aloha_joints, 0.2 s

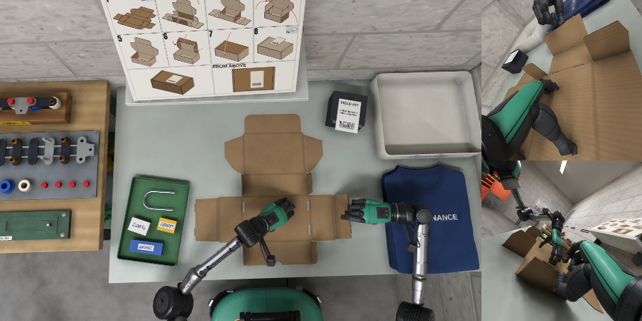R joints 48 42 -12 76 121 -91 -74, 544 -227 73, 4 66 -75, 4 75 66, 10, tips 17 31 102, 17 70 107, 6 43 75, -10 40 66, -22 39 60. L joints 64 25 -48 100 60 -77 -7, 542 -4 9, 1 0 -100, -49 87 -1, 96, tips 11 20 118, 19 -112 119, 3 -117 117, -12 -117 116, -28 -114 95. Torso joints 156. Base. Camera 510 113 1211, 20 -1 -98, -3 -100 0
[1.121, 0.441, -0.836, 1.741, 1.044, -1.343, -0.118, 1.00, 0.011, 0.020, 0.118, 0.019, -0.112, 0.119, 0.003, -0.117, 0.117, -0.012, -0.117, 0.116, -0.028, -0.114, 0.095, 0.846, 0.730, -0.206, 1.328, 2.113, -1.585, -1.288, 0.11, 0.017, 0.031, 0.102, 0.017, 0.070, 0.107, 0.006, 0.043, 0.075, -0.010, 0.040, 0.066, -0.022, 0.039, 0.060, 0.156, 0.000, 0.000, 0.000]

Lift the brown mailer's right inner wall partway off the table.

[1.120, 0.428, -0.859, 1.714, 1.038, -1.353, -0.121, 1.00, 0.015, 0.014, 0.120, 0.020, -0.110, 0.120, 0.004, -0.116, 0.119, -0.013, -0.117, 0.116, -0.028, -0.114, 0.096, 0.851, 0.721, -0.221, 1.339, 2.094, -1.573, -1.276, 0.16, 0.018, 0.025, 0.107, 0.017, 0.070, 0.107, 0.006, 0.043, 0.075, -0.010, 0.040, 0.066, -0.021, 0.039, 0.060, 0.155, 0.000, 0.000, 0.000]
